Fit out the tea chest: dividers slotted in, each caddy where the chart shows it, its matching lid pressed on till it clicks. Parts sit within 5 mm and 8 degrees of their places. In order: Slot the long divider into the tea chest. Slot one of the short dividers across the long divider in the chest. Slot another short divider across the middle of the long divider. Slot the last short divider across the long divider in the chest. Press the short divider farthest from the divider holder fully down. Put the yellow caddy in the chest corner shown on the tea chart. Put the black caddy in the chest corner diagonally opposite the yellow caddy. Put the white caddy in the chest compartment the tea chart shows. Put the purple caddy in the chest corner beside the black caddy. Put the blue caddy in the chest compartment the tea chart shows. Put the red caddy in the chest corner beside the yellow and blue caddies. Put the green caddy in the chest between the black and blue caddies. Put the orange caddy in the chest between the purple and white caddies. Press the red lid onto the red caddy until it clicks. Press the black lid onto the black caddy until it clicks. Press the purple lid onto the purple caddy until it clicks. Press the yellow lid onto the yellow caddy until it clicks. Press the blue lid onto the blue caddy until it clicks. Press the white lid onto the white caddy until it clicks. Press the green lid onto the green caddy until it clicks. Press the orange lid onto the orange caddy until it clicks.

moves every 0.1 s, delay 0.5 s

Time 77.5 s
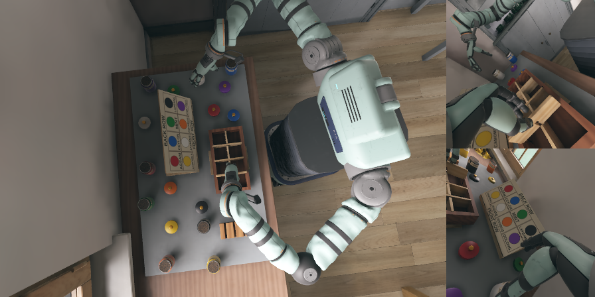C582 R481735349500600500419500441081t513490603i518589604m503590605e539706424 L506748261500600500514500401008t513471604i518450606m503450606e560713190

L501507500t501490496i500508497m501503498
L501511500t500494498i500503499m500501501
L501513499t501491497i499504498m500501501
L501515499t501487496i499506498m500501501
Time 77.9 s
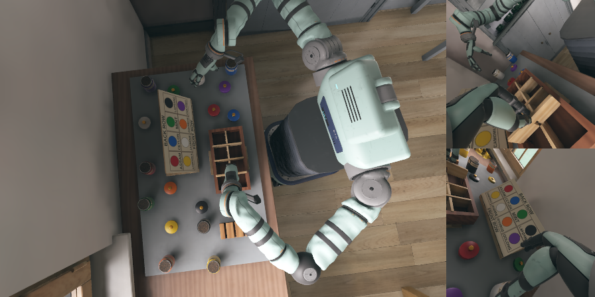C582 R481735349500600500419500441081t513490603i518589604m503590605e539706424 L506748261500600500514500401000t513466605i517456606m503457606e560713190

L501515499
L501515499
L501513499t501490496i499504498m500499500e500505501
L501510499t501492498i499503499m500499501
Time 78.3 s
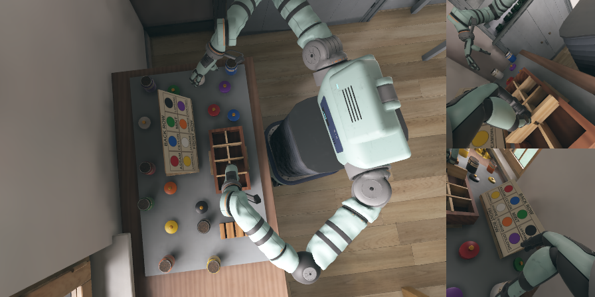C582 R482735349500600500419500441081t513490603i518589604m503590605e539706424 L506751262500600500514500401000t512467605i518460605m504461603e561715190

L501508499t501490497i499505498m500499500
L501508499t502488496i499507497m500501500
Lt502491497i500505498m500500501
hold
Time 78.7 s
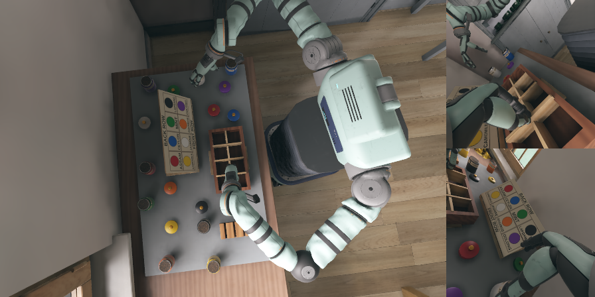C582 R481735349500600500419500441081t513490603i518589604m503590605e539706424 L506756262500600500514500401000t512465605i518460605m504462604e561718190

Lt502490496i499506497m500501500
Lt502488496i499508497m500502500
L501507499
L501503499t502489496i499507497m500501500
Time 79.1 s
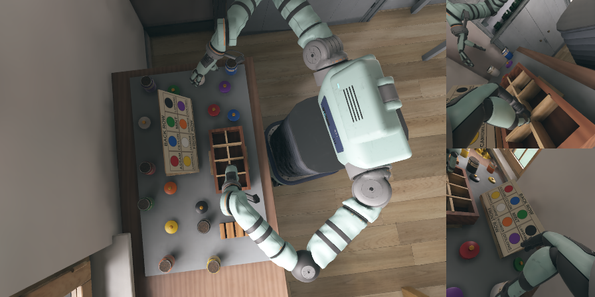C582 R482735349499600500419500441081t513490603i518589604m503590605e539706424 L506758261499600500514500401000t512465605i518459605m504461604e561718190

L501499499i499508497m500502500
L500495499
L499493499t501495499i499501500m500498501
L495494499t501498499i499499500m500497500
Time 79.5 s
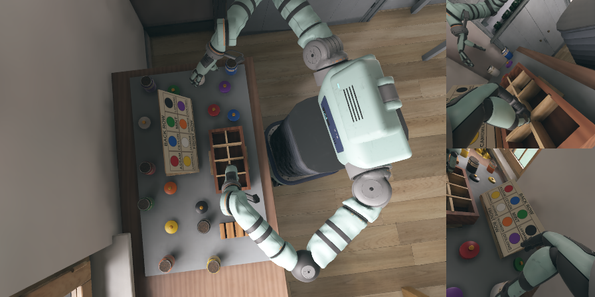C582 R482735349500600500419500441081t513490603i518589604m503590605e539706424 L506758261499600500514500401000t512465605i518459605m504461604e561718190

L491497499i499499500
L493501499t501493498i499504499m500500499
L498504499500500500500t502487496i499508497m500503499
L501506499
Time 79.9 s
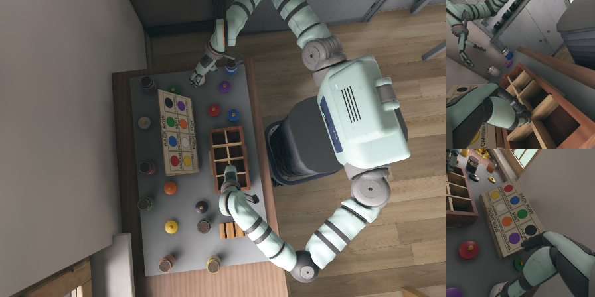C582 R481735349500600500419500441081t513490603i518589604m503590605e539706424 L505757261500600500514500401000t512465605i519460605m503461605e561718190

L501507500t501490496
L502508499t501495498i499504498m500501500
L502509499t501494498
L501509498t502491497i499505498
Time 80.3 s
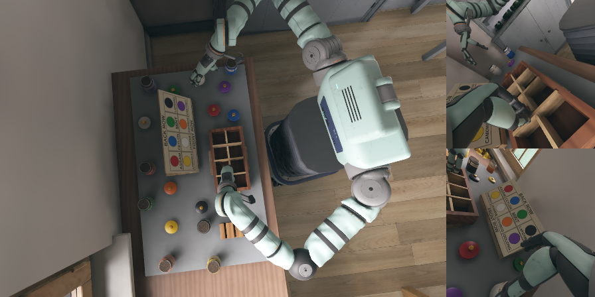C582 R481735349500600500419500441081t513490603i518589604m503590605e539706424 L502757261500600500514500401000t512464604i518457606m503459604e559717191

Lt502489496i499506498m500501500
hold
Lt502490497
L501508498t502492497i500504498m500500501
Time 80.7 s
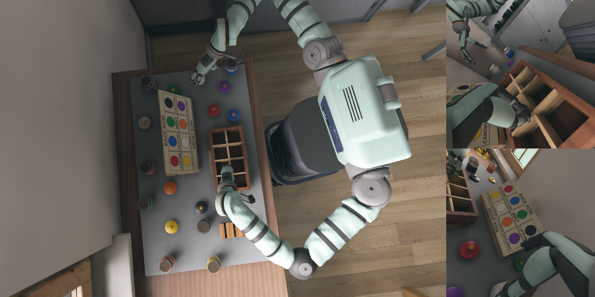C582 R482735349499600500419500441081t513490603i518589604m503590605e539706424 L502758261499600500514500401000t512464604i518459605m503461604e559719192

L501505498t502493498
L501502498
L501499498t502490497i499506498
L501496499i499506498
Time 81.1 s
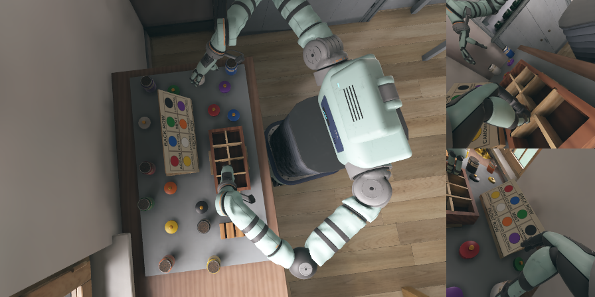C582 R482735349500600500419500441081t513490603i518589604m503590605e539706424 L502758261499600500514500401000t511464604i517459605m503461603e559719192

L501492502t502493497i499505498
L500490508t501498499i500503499m500499500
L498491519t501499500i500501500
L496493530t502495498i500502499m501500499
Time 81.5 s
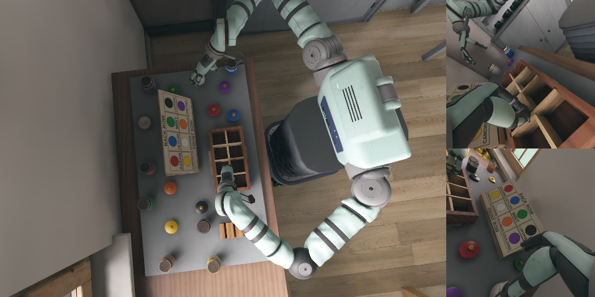C582 R481735349500600500419500441081t513490603i518589604m503590605e539706424 L502758261500600500513500401000t512464605i518458605m503461604e559719192

L494495539t502493498i500503499
L493497545t502492497i500505498m500501499
L494499542t502489496i499508497m500503499
L496501534t501496499i499504499m500501500
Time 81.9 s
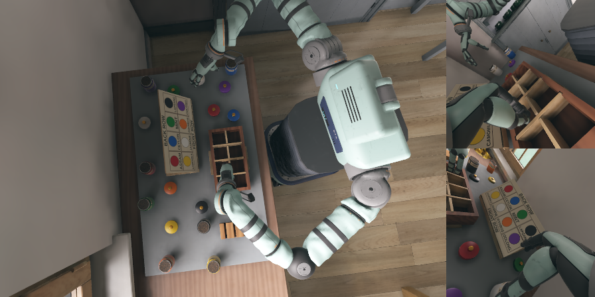C582 R481735349500600500419500441081t513490603i518589604m503590605e539706424 L502755264500600500514500401000t511465605i517459605m503459605e558717192

L498503520
L500505508t501498499i500502499
L501505502t501498499m500500501
L501505500i500501500m499500500
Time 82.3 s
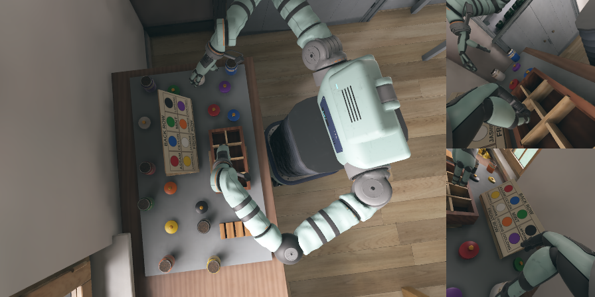C582 R481735349500600500419500441081t513490603i518589604m503590605e539706424 L498754281500600500513500401000t512463604i518458606m504459604e549716203

L501506500m500501500
L501506500m500500499
L501508499
L501509498
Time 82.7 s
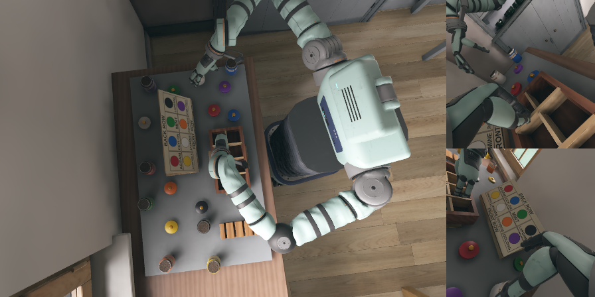C582 R481735349500600500419500441081t513490603i518589604m503590605e539706424 L497756289500600500514500401000t512465605i518459605m504459605e545717210

L500508498t501494498i500500499m500500501
Lt502490497i500503499m500502500
Lt502489496
L501508497t502490497i500501499m500500501
